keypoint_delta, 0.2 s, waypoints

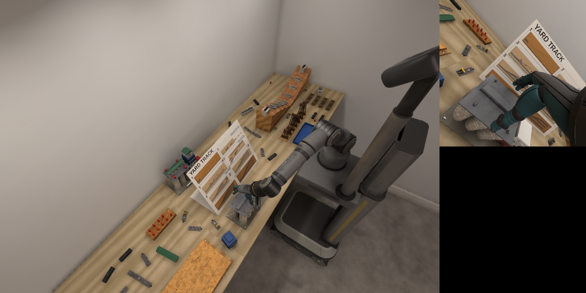R 35 940 485, -4 100 0, -80 -3 60, 81, tips 14 -9 104, 17 89 104, 3 85 106. Base. Camera 1091, -6 76 65, 100 8 0

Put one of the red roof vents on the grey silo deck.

R500497506497499503505500497t499507501i501492501m500495500 B500500500
